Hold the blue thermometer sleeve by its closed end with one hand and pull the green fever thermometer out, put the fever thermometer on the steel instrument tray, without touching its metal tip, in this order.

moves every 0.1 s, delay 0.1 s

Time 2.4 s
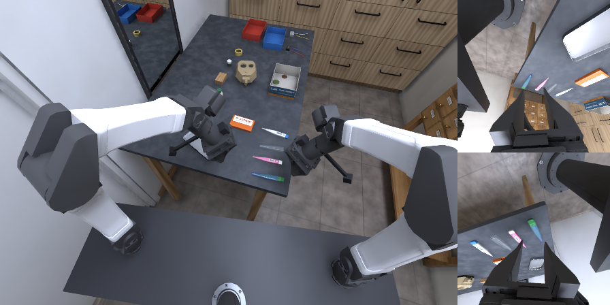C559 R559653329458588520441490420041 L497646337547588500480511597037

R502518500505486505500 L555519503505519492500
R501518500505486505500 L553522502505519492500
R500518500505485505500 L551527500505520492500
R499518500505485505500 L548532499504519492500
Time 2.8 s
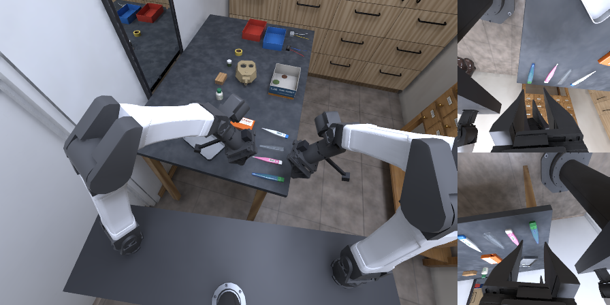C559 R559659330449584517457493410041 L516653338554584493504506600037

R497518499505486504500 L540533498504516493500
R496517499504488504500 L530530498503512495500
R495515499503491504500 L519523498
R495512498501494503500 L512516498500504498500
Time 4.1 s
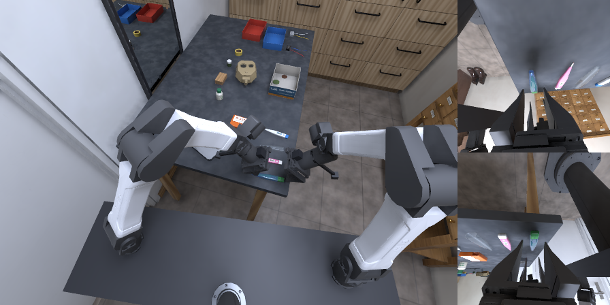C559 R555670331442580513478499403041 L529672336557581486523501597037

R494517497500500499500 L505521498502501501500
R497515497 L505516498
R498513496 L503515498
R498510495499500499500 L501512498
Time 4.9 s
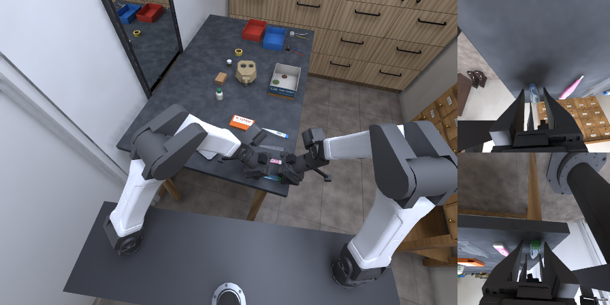C559 R552676332442580515477502403041 L531679336557581486525499597037

L496511497
hold
hold
R499507495499499499475 L497512497499500504476
hold
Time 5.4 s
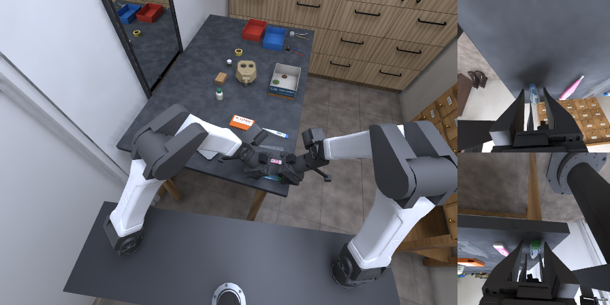C559 R552676332442580515477502403041 L531679336555582486525500597036

L497511500
L498511502502499502495
R500506495499500499494
hold
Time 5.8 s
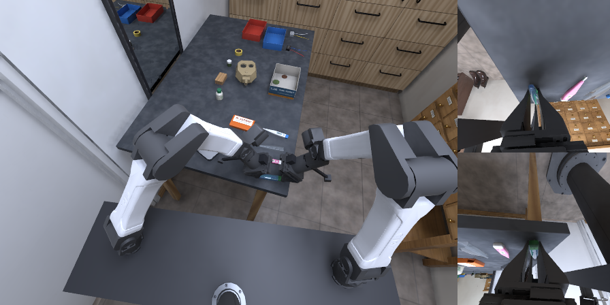C559 R552677331442580515477502403019 L531679335554583485524502597015

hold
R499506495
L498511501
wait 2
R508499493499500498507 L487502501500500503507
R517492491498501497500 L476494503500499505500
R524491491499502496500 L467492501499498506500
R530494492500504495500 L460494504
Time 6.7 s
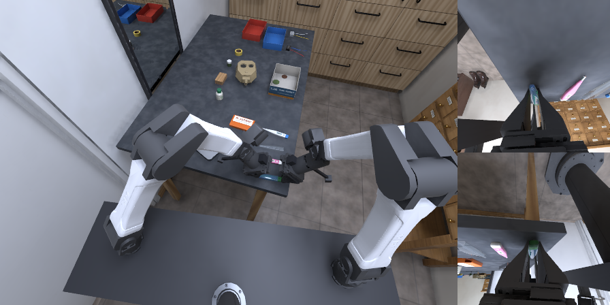C559 R553675330442580513479501402018 L529679336554583485524502597015

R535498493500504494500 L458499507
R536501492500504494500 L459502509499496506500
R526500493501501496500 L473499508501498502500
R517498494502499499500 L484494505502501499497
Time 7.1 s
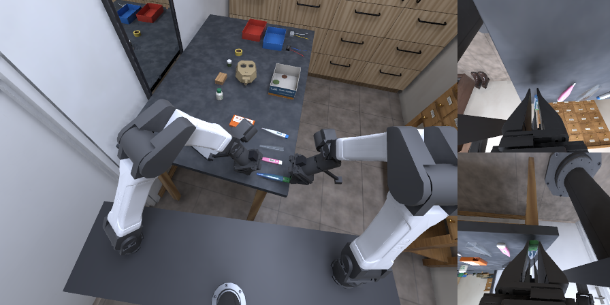C559 R562674328444581515476502403018 L519677338553584485522503597012

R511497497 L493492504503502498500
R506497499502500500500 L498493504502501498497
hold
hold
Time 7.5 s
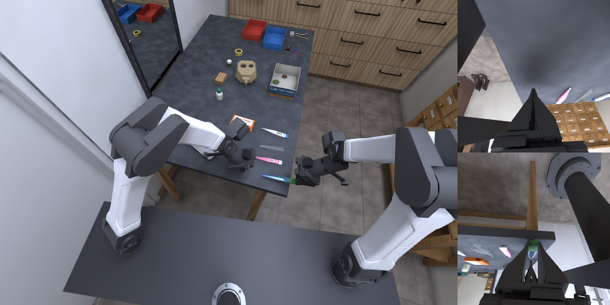C559 R566674327444582516477503403018 L515677339553584486523502597000

hold
R496497504 L508493499501500500540
R492494507503500501500 L516486498501500500540
R489491509 L523482499502500500538
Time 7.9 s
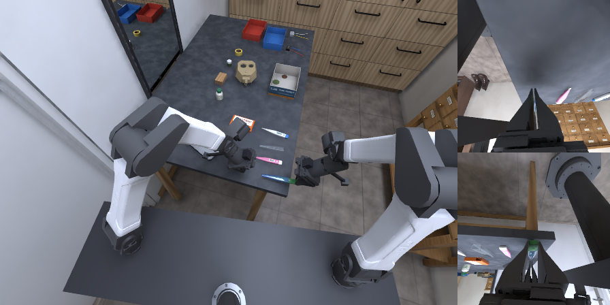C559 R566674327444582516477503403018 L516677338552584485523503597015

R486490510504499501500 L527481498
R484491510504499501500 L525485496501501500500
R485491512 L521490495
R487491511504500501500 L515495496
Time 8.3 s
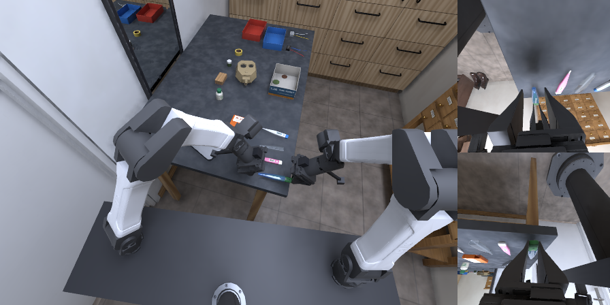C559 R561672328443581517477504403018 L525671337553584486524501597041

R490491510 L510499497
L505502498
hold
hold
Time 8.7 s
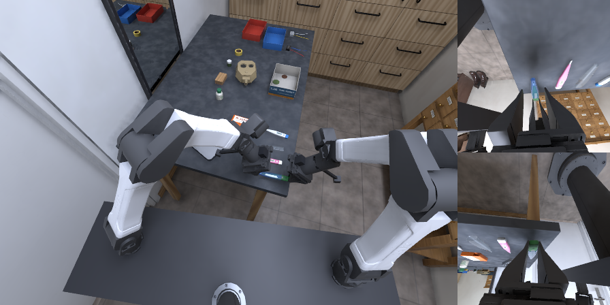C559 R558671329443580517477505403018 L528669336553584486524501597041

hold
L505509499
L510515499501500501500
L512518499
L511515499501500500500
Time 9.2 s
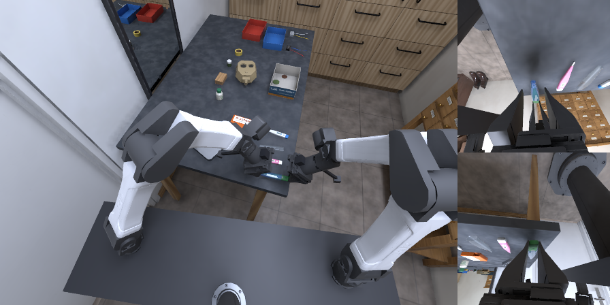C559 R558671329443580517477505403018 L530672336552584486524501597041

L509512500501500500500
L508509501
L507507501501500500500
hold
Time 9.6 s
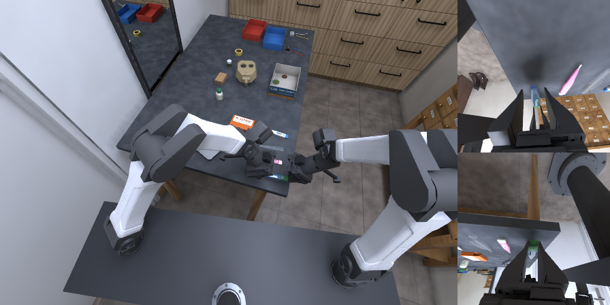C559 R558671329443580517477505403018 L532675335552584486525500597041

hold
hold
R498494507 L503502501501500500471
hold
hold
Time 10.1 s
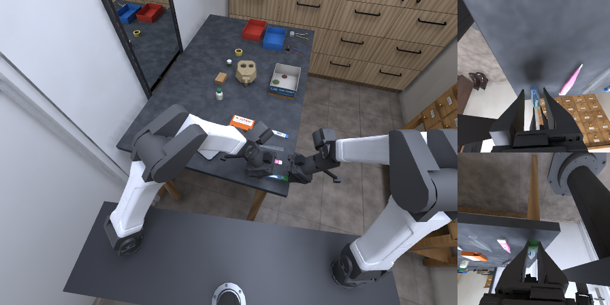C559 R558671329443580517477505403018 L533676335552584486525500597026

L503503501500500500495
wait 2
R506504499500500499506 L489504503500499502506
R514512492497501497500 L475506505500498504500
R519515487495502496500 L465507505500498505500
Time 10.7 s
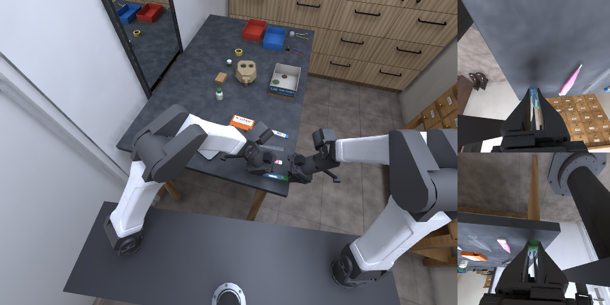C559 R559672329443580517478505403018 L532676336552584487525500597015

R523515485494503495500 L457507506499497507500
R527513485 L454506507498496508500
R529511486495503494500 L454506508
R528510486496503494500 L456506508498496508500
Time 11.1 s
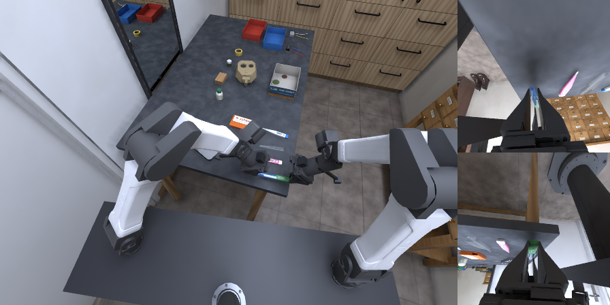C559 R561673328441579517479505402018 L527676337554583487526498596015

R526509487496503494500 L458505507499496507500
R521506488496502496500 L462503506499497506500
R512502493498500499500 L476498504500499503500
L489494502502501501500
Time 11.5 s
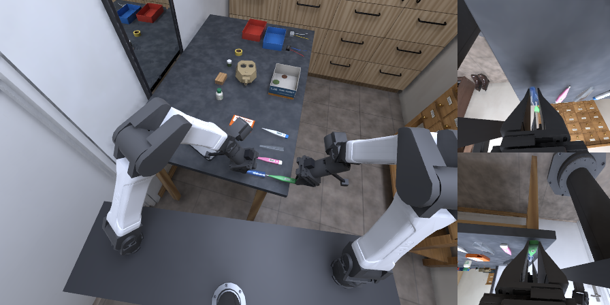C559 R567673326442579517477504403018 L516677340553584486524501597015

L495493500502501500500
hold
hold
R502487501501500499500 L502502501500500501500
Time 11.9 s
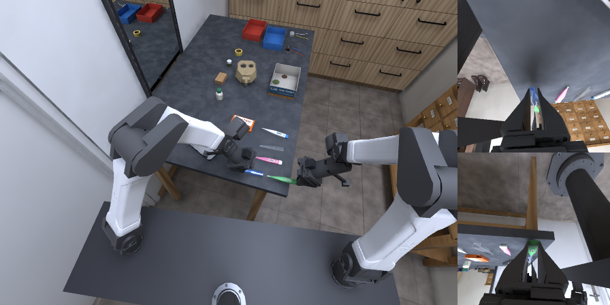C559 R567674326442579517478504403018 L515677340553584486525500597015

R502474502502500499500 L507506500
R502465504 L512509500500499502500
R502464506 L517511498
R503474506 L519511496
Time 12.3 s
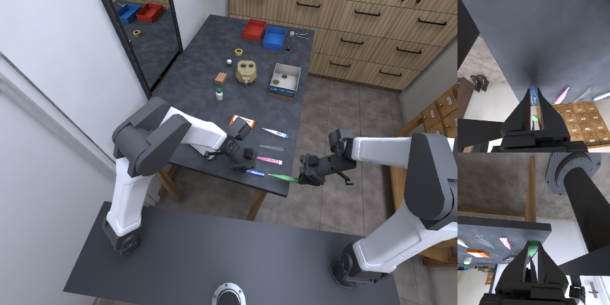C559 R567666325442580516478504403018 L518678339552584486524501597015

R502485505 L516510496501500501500
L510507498
hold
hold
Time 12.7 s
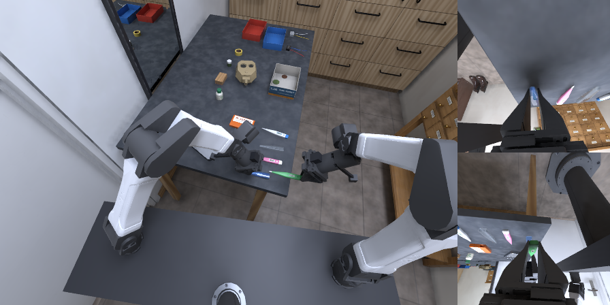C559 R567662325442580517478504403018 L523679338552585487524500597015

L502506499
L502506499500499501526
hold
hold
hold
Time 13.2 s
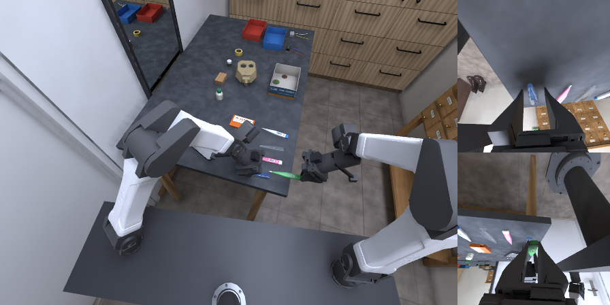C559 R567662325442580517478504403018 L523679339553584489523499597041

R501494505 L500505496
R498493504 L498492498499501501500
R494490504501501499500 L495478500500501499500
R481484509502503499500 L488462498500502499500
R468480516503505500500 L481451497500501498500
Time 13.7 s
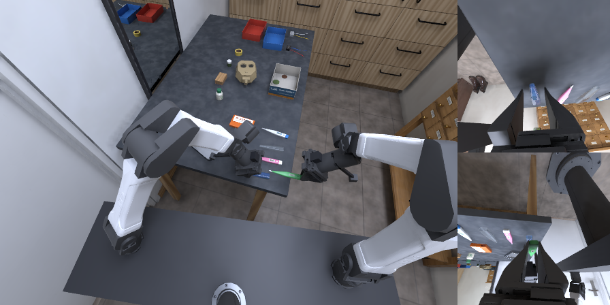C559 R566661326442580517477504403018 L521678339551585487524500597041

R457484522502507500500 L468452495
R451492525500509500500 L458459492
R446498528500509501500 L449471487
R444502530501509501500 L444479483
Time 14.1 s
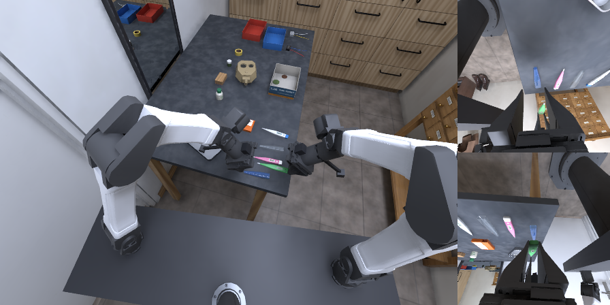C559 R552656332444580522469504405018 L512662338553584488524499597041

R444504530501509501500 L442484481
R445504529501510501500 L442483481
R444504528501510501500 L443484481
R445504526500509501500 L443484481
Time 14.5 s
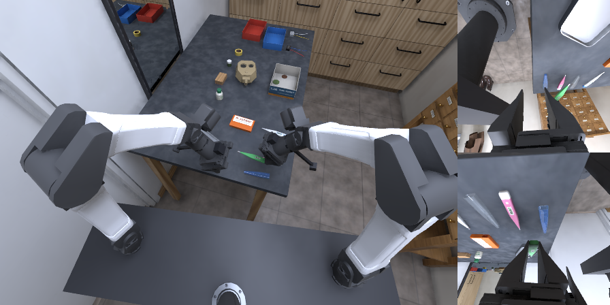C559 R532658342446579529457504410018 L490655333552585488524499597041

R445505525500509500500 L443485480
R446505523500510500500 L444485480
R445506523500510500500 L448486480
R445508523499509500500 L454487482
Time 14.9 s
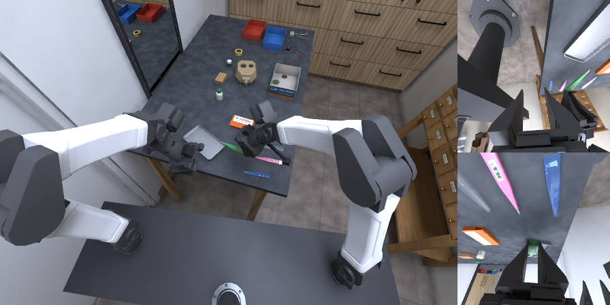C559 R512659352450579536446505416018 L469650327552585488524499597041

R445512524499509500500 L466491485
R448516522500509500500 L479494489
R457519517499508500500 L490497492
R468521511499505500500
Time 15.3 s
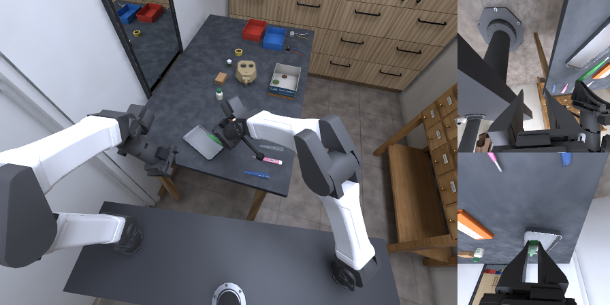C559 R493661362454578543436505423018 L455646323551585488524499597041

R480518506499503499500 L501499496499500499500
R489514502
hold
R497506499
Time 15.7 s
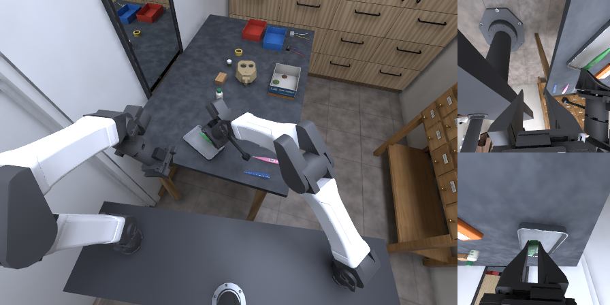C559 R484666366456578545433505426018 L454646323551585487525500597041

hold
hold
R494512495500501500500
R489518493500501501500
R488522492501501502500
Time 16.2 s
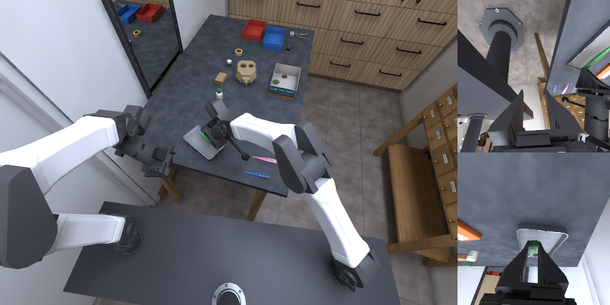C559 R483667366456577545433505426018 L454646323551585487525500597041

R492523493501501502500
R497522495500501502500
R499520496500501501500
R499516496
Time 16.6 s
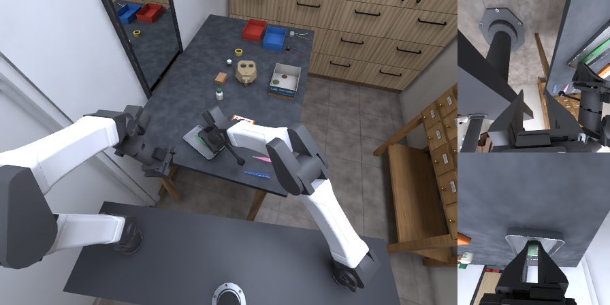C559 R480671365453574548432504427018 L454646323551585487525500597041

hold
R502514495
hold
R502514494498500499514
hold
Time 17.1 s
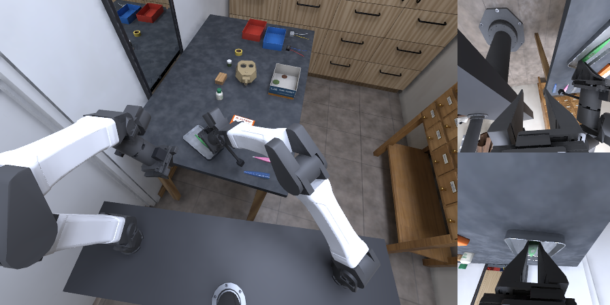C559 R479672365452573549432504427018 L454646323551585487525500597041

hold
hold
R503511494
R500494496499500500500
R497476498500500501500
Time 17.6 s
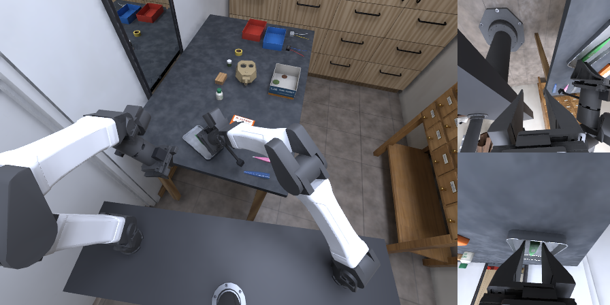C559 R479672365452572550432504427032 L454646323551585487525500597041

R498461498
R499449496
R506443491502500503500
R514443484502500503500
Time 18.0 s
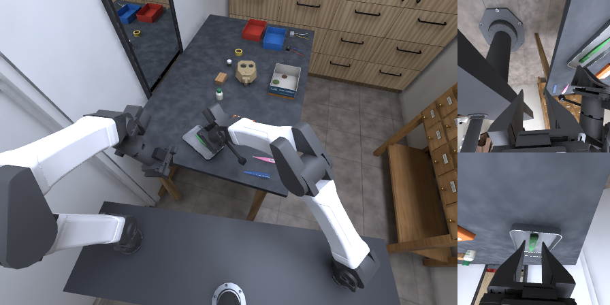C559 R481664363454575547432504427032 L454646323551585487525500597041

R521450476
R524461472501499501500
R522474475 L501499498
R517484481
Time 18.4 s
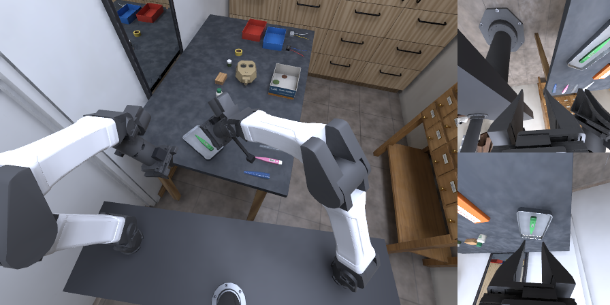C559 R488647356452572550431504427032 L454646323551585487525500597041

R510491489
R506494494
hold
hold
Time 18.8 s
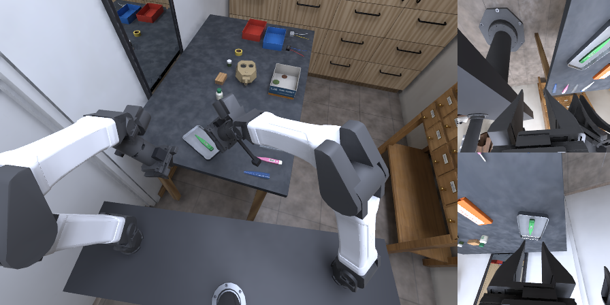C559 R491645352452573549432504427032 L454646323551585487525500597041

hold
hold
hold
hold
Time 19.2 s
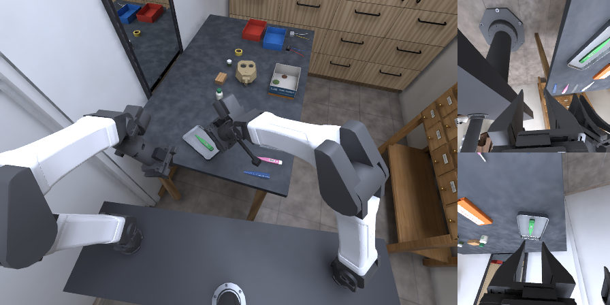C559 R491645352452573549432504427032 L454646323551585487525500597041

hold
hold
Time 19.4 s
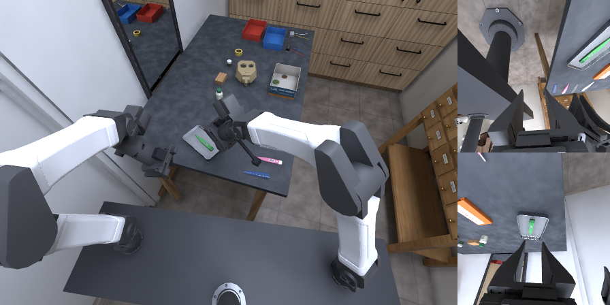C559 R491645352452573549432504427032 L454646323551585487525500597041

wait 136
R501493499
done
